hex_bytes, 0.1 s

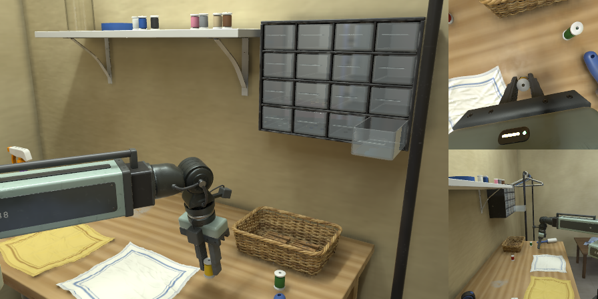R -36 544 864, 12 98 16, 84 -1 -55, 27. Camera 1363, 0 27 96, 100 0 0

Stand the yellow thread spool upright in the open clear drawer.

8118017AE800800800CF8
